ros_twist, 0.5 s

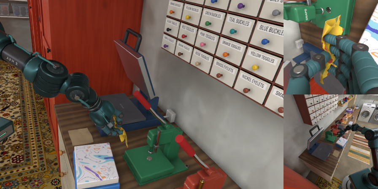R 749 138 213, 40 47 -79, -51 -59 -62, 0, tips 0 -9 144, 35 -2 145, 12 5 147, -12 5 148, -35 -2 145. Camera 1000 -530 734, -22 86 -46, 94 30 12

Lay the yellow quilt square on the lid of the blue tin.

twist: {linear: {x: -0.089, y: -0.115, z: -0.120}, angular: {x: -0.48, y: 0.44, z: -0.01}}
gripper: {position: 0.000}
thumb: {thumb_x: 0.000, thumb_y: 0.000, thumb_z: 0.000}
index: {index_x: 0.000, index_y: 0.000, index_z: 0.000}
middle: {middle_x: 0.000, middle_y: 0.000, middle_z: 0.000}
ring: {ring_x: 0.000, ring_y: 0.000, ring_z: 0.000}
little: {little_x: 0.000, little_y: 0.000, little_z: 0.000}
